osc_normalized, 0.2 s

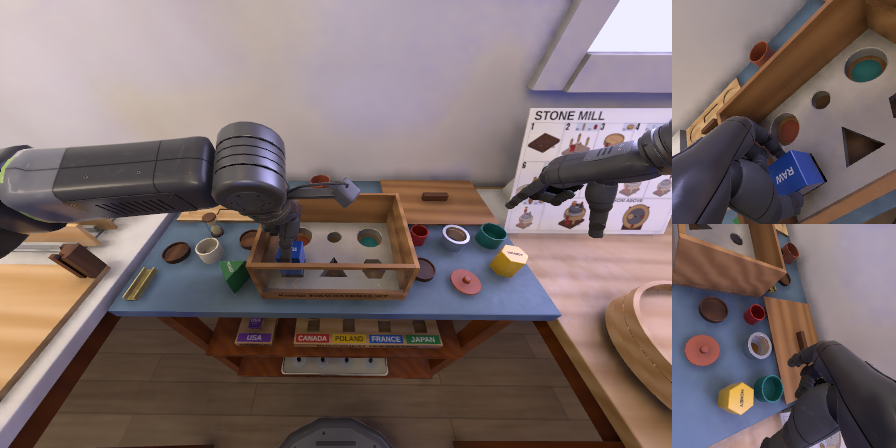R 481 -371 160, 2 -22 -98, 73 67 -14, 72, tips 15 -12 123, 15 105 124, 6 44 75, -10 40 66, -21 39 59. L 464 87 90, -21 8 -97, -98 -1 21, 24, tips 15 -20 124, 15 -74 125, 6 -45 62, -10 -43 56, -22 -42 51. Base. Head 0 32. Camera 203 -2 429, 70 0 -72, 0 -100 0

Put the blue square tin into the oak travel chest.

[-0.001, -0.001, -0.004, 0.000, 0.000, 0.000, -0.32, 0.001, 0.033, 0.009, -0.002, -0.070, 0.009, 0.000, 0.000, 0.000, 0.000, 0.000, 0.000, 0.000, 0.000, 0.000, 0.000, 0.001, -0.004, 0.000, 0.000, 0.000, 0.80, 0.000, 0.000, 0.000, 0.000, 0.000, 0.000, 0.000, 0.000, 0.000, 0.000, 0.000, 0.000, 0.000, 0.000, 0.000, 0.000, 0.000, 0.000, 0.000, 0.000]
